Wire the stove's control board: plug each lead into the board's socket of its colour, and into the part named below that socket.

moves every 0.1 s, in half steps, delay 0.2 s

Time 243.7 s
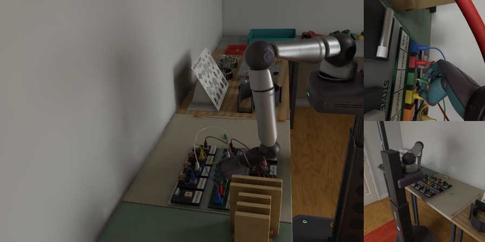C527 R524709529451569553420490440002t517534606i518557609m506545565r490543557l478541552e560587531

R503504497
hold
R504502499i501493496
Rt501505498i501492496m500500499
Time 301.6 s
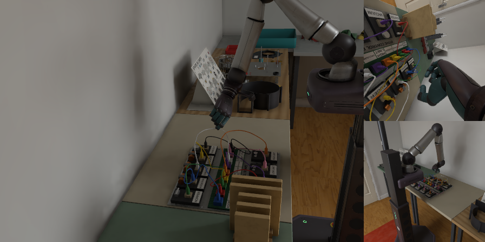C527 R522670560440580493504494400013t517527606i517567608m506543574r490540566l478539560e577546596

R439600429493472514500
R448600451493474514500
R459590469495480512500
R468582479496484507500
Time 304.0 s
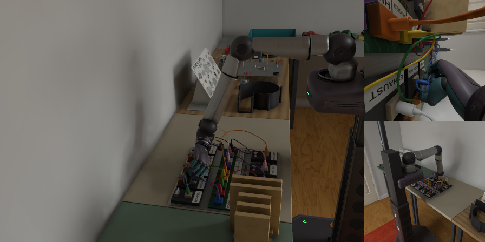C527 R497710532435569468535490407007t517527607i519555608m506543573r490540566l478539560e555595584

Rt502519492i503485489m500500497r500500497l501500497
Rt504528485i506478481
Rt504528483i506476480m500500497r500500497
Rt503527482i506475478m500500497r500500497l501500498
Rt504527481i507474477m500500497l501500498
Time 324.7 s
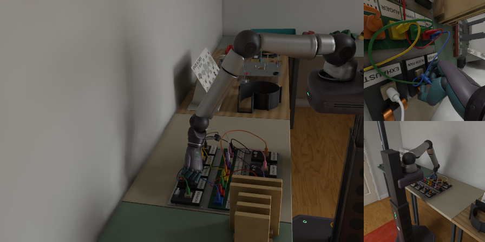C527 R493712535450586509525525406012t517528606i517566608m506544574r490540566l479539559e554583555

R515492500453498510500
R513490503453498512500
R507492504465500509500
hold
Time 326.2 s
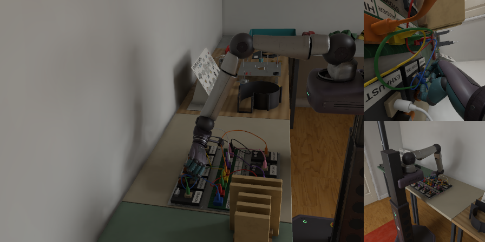C527 R495710534443578476526489404011t517529606i517566608m506544574r490540566l479539559e555592581

R500496498518514456500
R500498500517516454500
R500500500515516455500
R500502500515516455500
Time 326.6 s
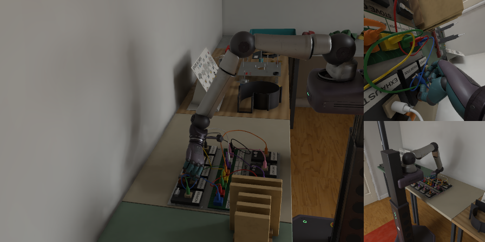C527 R496710534459590486518493402011t517529606i517566608m506544574r490540566l479539559e554588570

R500504500513518455500
R500504500511518456500
R500506502510516458500
R502506501507512469500
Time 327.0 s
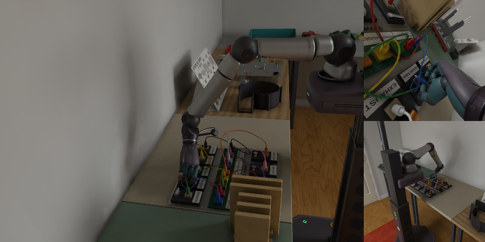C527 R496711534484599498507499400011t517529606i517566608m506544574r490540566l479539559e553591558

R502506501504508483500
R504502501502504493500
R502500501
hold
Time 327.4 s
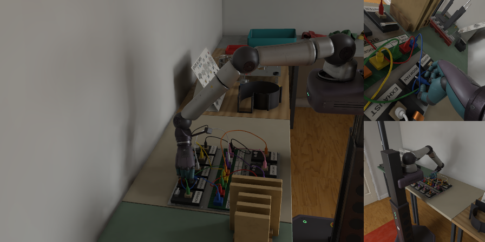C527 R497712535504600503499503400011t517529606i517566608m506544574r490540566l479539559e554598554

hold
hold
hold
R505498503500506500500t500504500i500495500
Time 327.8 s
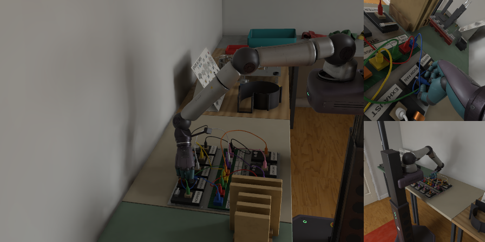C527 R497713535505600503499503400011t517529606i517566608m506544574r490540566l479539559e554599554

R505498503500510500500
R505498503500510500500t500504500
Ri501495500
Ri501495500
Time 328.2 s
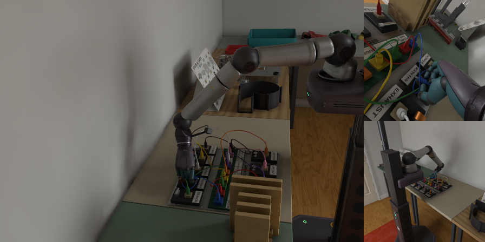C527 R497713535506600503496504400007t517531607i518563608m506543574r490540566l479539559e554598554

Rt500502500i501495500
Rt500500499i500499500
R502498501499500502500t500503498i500496498r500500499
R502498501499504511500t501507496i501492495m501500497r500500497l500500498
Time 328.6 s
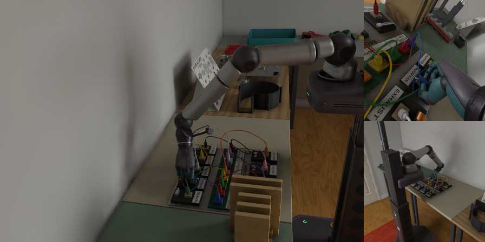C527 R498713535506600503494503400003t517533607i519559608m506543574r490540566l479539559e554597554

R504496499497508519500t501509495i502490494l501500497
R506492500497514530500t501509496m500500497r500500497e499446527
R509492504498520533500m500500497r500500497l501501497
R510492508501526535500m500500497
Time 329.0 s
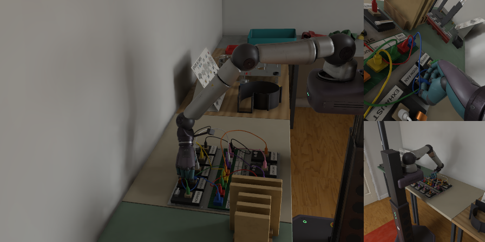C527 R497713535501600502492502400001t517534606i518557608m506544572r490540564l479539558e554594555

R512494507500528533500i501490495m500500497r500500497l500500498
R512494505502530531500m500500497r500500497l500500498
R512494505504528530500
R511492503505526528500t501509496m500500497r500501497l500501498
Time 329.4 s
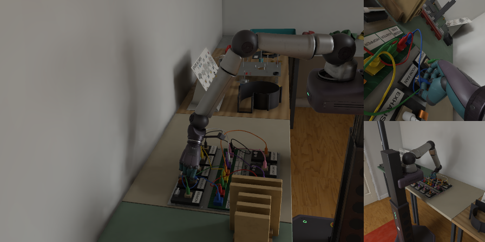C527 R498712535481598503478499403001t518535606i519558608m506544568r490540561l479540555e554584563

R513494503506524523500
R513496501506526523500e498490461
R511496501508528525500m500501498r500501499l500501499
R507494504509532529500
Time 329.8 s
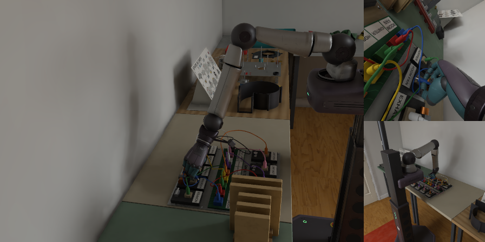C527 R499710536466594509462496408001t518534606i518557608m506544565r490541558l479540552e555581574

R504492507511534528500
R504494507513536528500r500501499l500501499
R504494507513538526500
R505494505512538524500
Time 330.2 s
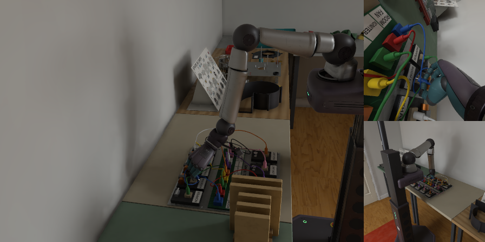C527 R500710536455587521447493415001t518534606i518557608m506545563r490541557l478541551e555580559

R505492503511540520500
R504494501513540517500
R502494500514542513500
R501496498511538512500
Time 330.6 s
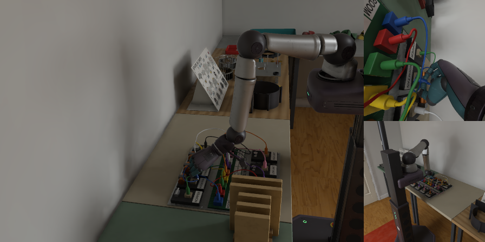C527 R500709538450578537431490429001t518534606i518557608m506545563r490542556l478542551e557582544

R501496498508526506500
hold
hold
hold
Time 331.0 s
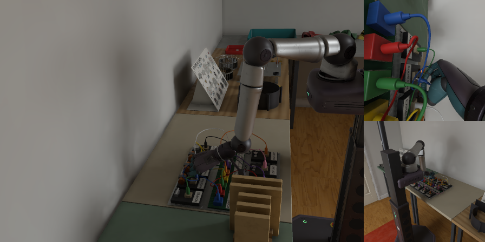C527 R500708538455572553417489445001t518534606i518557608m506545563r490542556l478542551e560585533

hold
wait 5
R499498502
R493496504
R487496505
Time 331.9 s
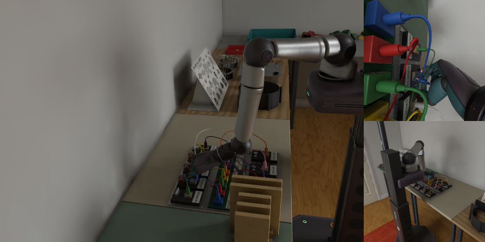C527 R500708538456572554417490446001t518534606i518557608m506545563r490542556l478542551e560585532

R483496506
R483498504
R484500504
hold
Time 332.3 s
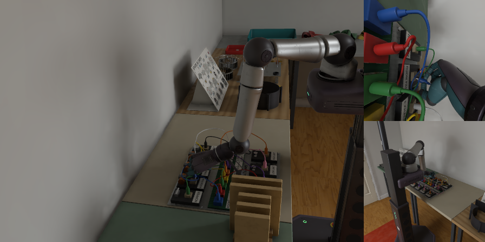C527 R498708539456572554417490446001t518534606i518557608m506545563r490542556l478542551e560585532

R497498503
hold
hold
hold
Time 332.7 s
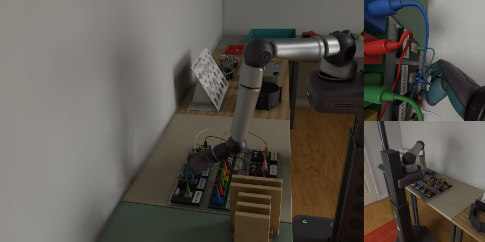C527 R496708539456572554416490446001t518534606i518557608m506545563r490542556l478542551e560585533

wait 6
R504500499
R503504497
R505508495i502491495r499501500
R505506495t501508496
R506502492
R511498487
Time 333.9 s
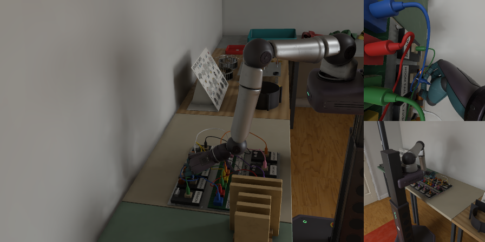C527 R496709539456572554417490446002t517534606i518557608m506545563r490542556l478542551e560586533

R512498482
R511500485
hold
hold
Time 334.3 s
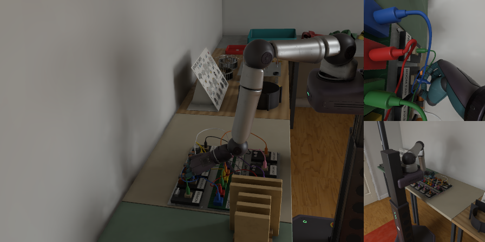C527 R497709537456571554416489446002t517534606i519557608m506545563r490543556l478542551e560586531

hold
hold
hold
hold
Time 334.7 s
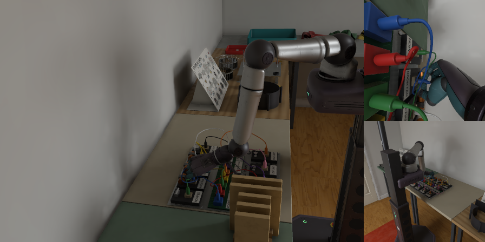C527 R498709536456572554417490446002t517534606i519558608m506545563r490543556l478542551e560586531

hold
hold
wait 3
Rt502515492i503485491m500500501r500500501l501499501
Rt504523485i505478483
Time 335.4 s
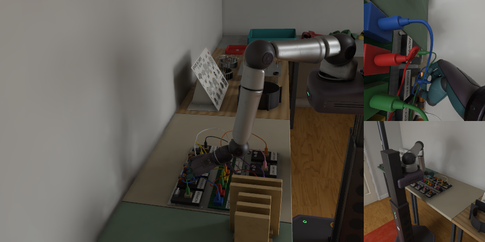C527 R498709536456572554417490446002t517534606i519558608m506545563r490543556l478542551e560586531

Rt504527481i506475479
R504502499i506474479r500500499
R504510499m500500499
R504518499t505527481l500501499
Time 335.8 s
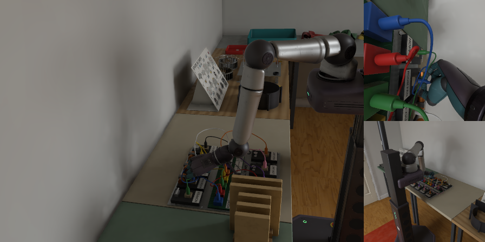C527 R498709536456572554416490446002t517534606i518557609m506545564r490543557l478541552e560586531

R504522499503500503500
R504522499505500503500
R502516501498500500500
R500512502492500494500
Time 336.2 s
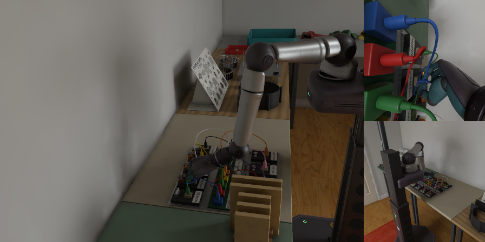C527 R498711535455571555417489446001t515535606i518558609m506545563r490543556l478542551e560588530

R500512502492500494500
R502512501500500498500
R502508501
R502504501
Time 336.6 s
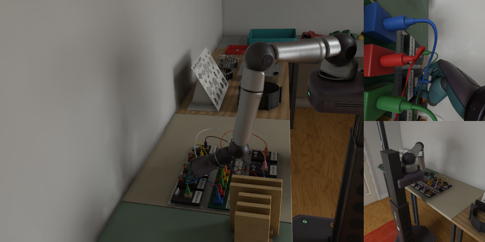C527 R498711535456573553417489446001t515535606i518558609m506545563r490543556l478542551e560588531

R502500501502500500500
R502498501
hold
hold
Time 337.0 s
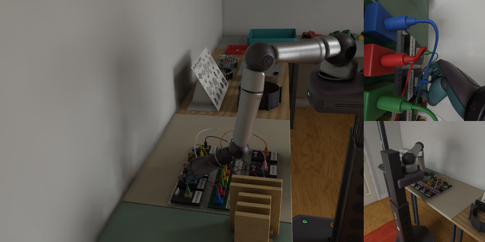C527 R498711535456572554417489446001t515535606i518558609m506545563r490543556l478542551e560588530

hold
Rt504519489i504482486m500500502r500500502l500499501
Rt501500498i500502496m500499507r500499504l501498505
Rt501485500i498517498m500498508r500499506l501497506
Rt500482501i498520499m500500506r500499505l501498507
Rt499483502i497520500m500500506r500499504
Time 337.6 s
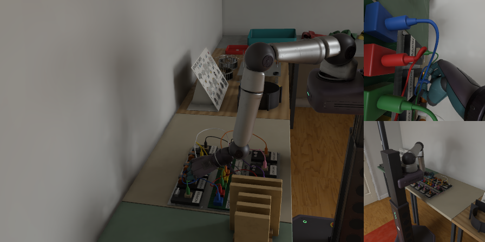C527 R498711535456571554417490446001t516535605i518559607m506544567r490542559l478541553e560588530

R500498502t499492500i498513499m500500503r500500504
Rt500498500m500500503r500500505
R500496502m500501503r500500505l500500501
R505478497i500501500m499501504r500499505
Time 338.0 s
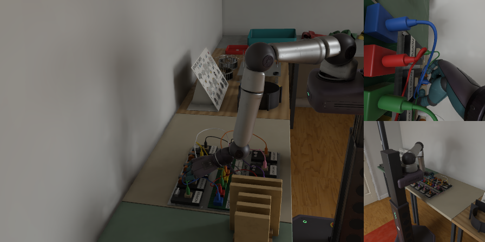C527 R498711535456571554417489446030t515517607i516581607m506543572r490541564l479539559e560588530

R512454491i500499501
R521428484498500499500i500498501m500500501r500499501
R527412485497500497500i500497501m500500499r500500499
R535394491495500495500i500495500r500501497
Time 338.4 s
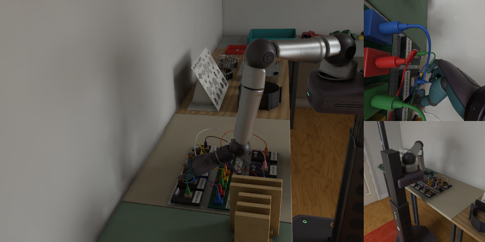C527 R499706534456571554417489446031t516517607i515582607m506544576r490540570l478539560e561585530

R540382502494498493500m500500498
R549372531492498492500i500497500r500500498
R556372564491500490500i500499500e545360573
R561390608491500490500e541374603
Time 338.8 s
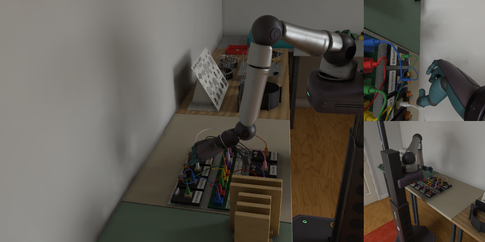C527 R505688533457574551417490446028t516517607i516577607m506544575r490541567l479539560e565567531

R558414640491500490500e535396627
R557446665489500488500
R551466675488500486500
R548484680488500486500
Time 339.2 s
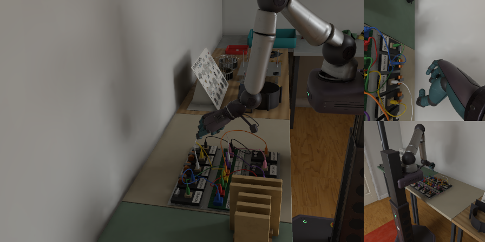C527 R515670551462579547416492446028t516517607i516577607m506544574r490540567l478539560e572545546

R544492681489500488500
R544498681489498488500
R543500683489498488500
R543500683489498488500
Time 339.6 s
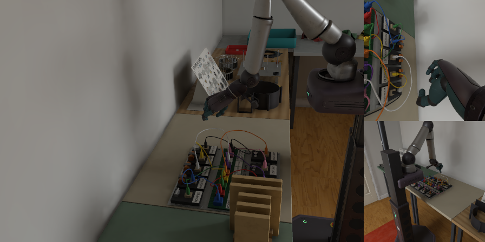C527 R523667582468585541416494446028t516517607i516577607m506544574r490540567l478539560e577537574

R542502681489500488500
R543506675491500488500
R540510665491500490500
R536516648491500490500
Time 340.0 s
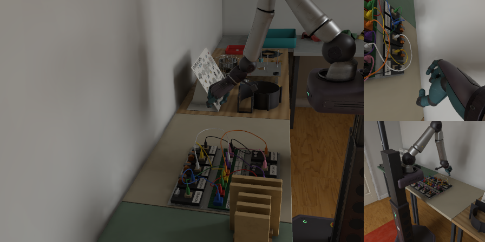C527 R530668613474590535416497446028t516517607i516577607m506544574r490540567l478539560e589537601

R531522628492500492500
R525534599494498491500
R519542574496498493500
R513534542
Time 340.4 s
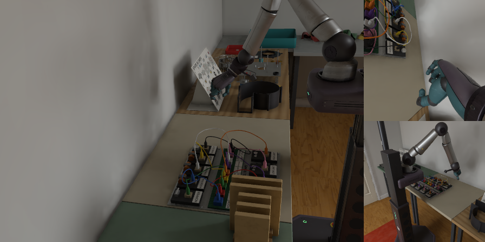C527 R536671638479593530416498446028t516517607i516577607m506544574r490540567l478539560e600542619

hold
hold
hold
hold
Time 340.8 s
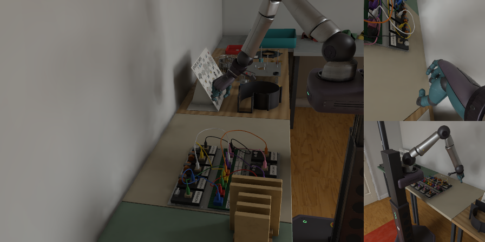C527 R538676646481594529416500445028t516517607i516577607m506544574r490540567l478539560e599548624

hold
hold
R499498496
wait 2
R501500498
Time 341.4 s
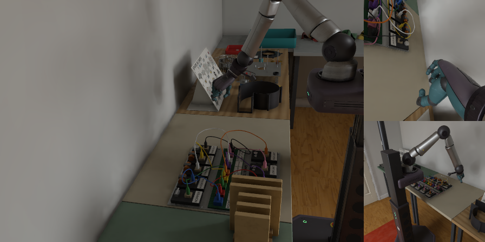C527 R538676646481594529416500445028t516517607i516577607m506544574r490540567l478539560e598548624

hold
hold
hold
hold
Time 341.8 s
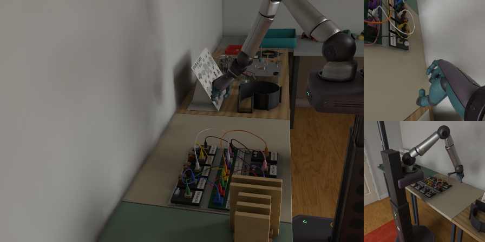C527 R537676646481594529416500445028t516517607i516577607m506544574r490540567l478539560e598548624

hold
hold
hold
hold
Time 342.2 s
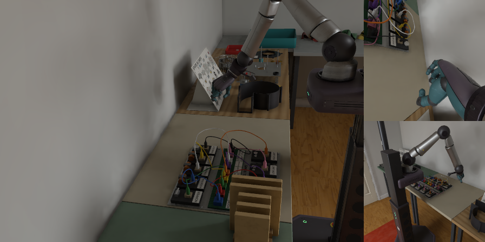C527 R537676646481594529416500445028t516517607i516577607m506544574r490540567l478539560e598548624

done
